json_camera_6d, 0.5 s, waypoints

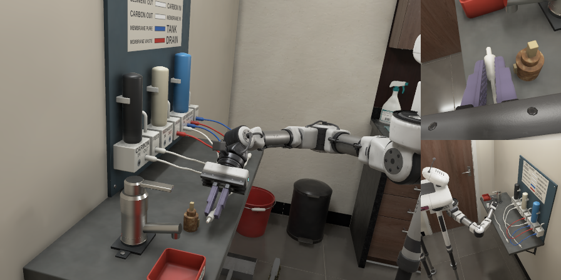R 6 168 816, -32 76 -57, -94 -18 30, 12. Camera 466, 7 -95 -31
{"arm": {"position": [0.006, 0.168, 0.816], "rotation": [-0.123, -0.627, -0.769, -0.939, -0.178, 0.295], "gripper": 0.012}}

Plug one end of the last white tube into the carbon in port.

{"arm": {"position": [-0.013, 0.101, 0.823], "rotation": [-0.316, -0.677, -0.665, -0.741, -0.261, 0.618], "gripper": 0.000}}
